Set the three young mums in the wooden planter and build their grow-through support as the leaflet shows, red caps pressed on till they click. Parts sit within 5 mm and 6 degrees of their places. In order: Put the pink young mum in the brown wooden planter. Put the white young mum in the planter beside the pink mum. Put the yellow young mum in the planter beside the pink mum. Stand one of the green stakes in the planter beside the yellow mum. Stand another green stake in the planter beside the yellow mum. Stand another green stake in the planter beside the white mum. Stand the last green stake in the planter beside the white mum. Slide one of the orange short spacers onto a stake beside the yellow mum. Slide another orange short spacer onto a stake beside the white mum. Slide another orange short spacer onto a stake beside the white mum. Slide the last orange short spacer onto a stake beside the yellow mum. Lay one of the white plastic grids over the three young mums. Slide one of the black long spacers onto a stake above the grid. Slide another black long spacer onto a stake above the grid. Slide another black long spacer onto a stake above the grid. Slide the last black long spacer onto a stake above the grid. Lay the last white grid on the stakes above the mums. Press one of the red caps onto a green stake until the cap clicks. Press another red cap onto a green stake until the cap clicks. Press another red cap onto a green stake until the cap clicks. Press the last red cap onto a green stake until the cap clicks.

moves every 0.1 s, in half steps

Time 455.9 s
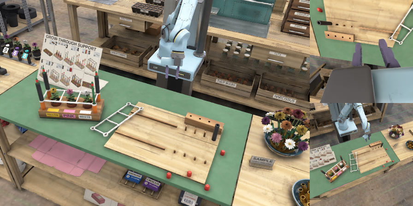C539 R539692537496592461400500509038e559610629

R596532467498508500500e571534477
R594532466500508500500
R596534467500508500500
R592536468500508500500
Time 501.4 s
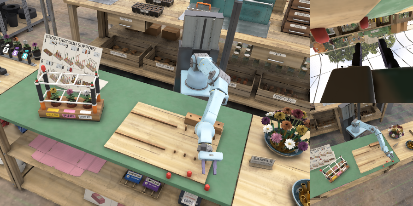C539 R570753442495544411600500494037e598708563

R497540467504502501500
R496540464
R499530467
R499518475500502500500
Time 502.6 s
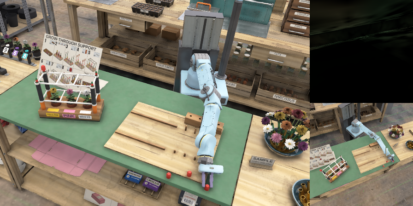C539 R570763433493546412600501493021e590730558

hold
hold
R500498500
R500492502
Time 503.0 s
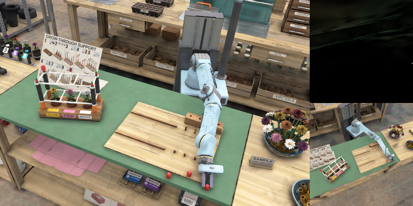C539 R570762433493546411600501493021e590730558

R501482504
R502472509
R503468513
R503472513
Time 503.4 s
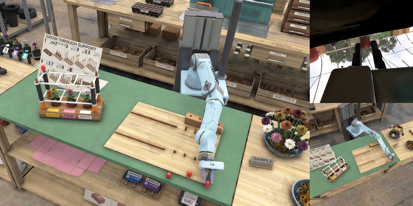C539 R570757435493546411600501493021e593723559

R502482511
R499492504
hold
hold
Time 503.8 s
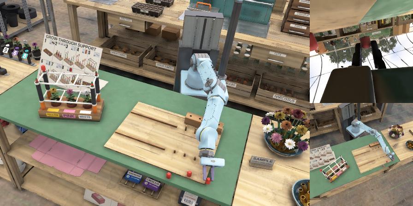C539 R570754436493546412600501492021e595719560

hold
R493496505
R483488511
R465476521
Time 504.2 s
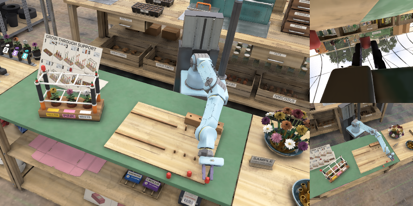C539 R569753437493546411600501492021e595716560

R446466529
R430456537500502500500
R422450544500504498500e477434521
R417450549500508498500
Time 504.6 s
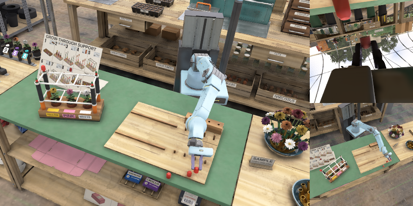C539 R554744445492546412600500491021e589703564

R419454549500510500500
R417454551500510500500
R418456553500510500500
R420460555502512500500
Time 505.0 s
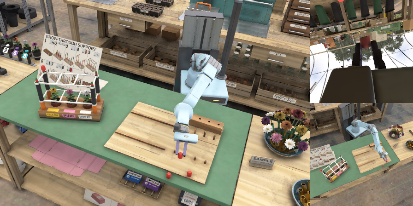C539 R537734456485546412599500484021e584690570

R419460559502512500500
R418462561500512500500
R420466562500512500500e480462526
R422468564500510500500e482466527
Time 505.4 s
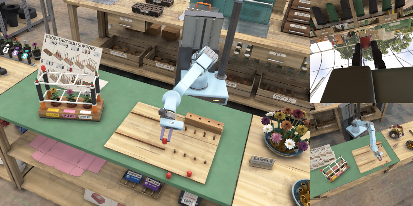C539 R519726470478546414597500475021e579681576

R421468566500510500500
R421468568500512500500
R421470568500512500500
R423470569500510500500
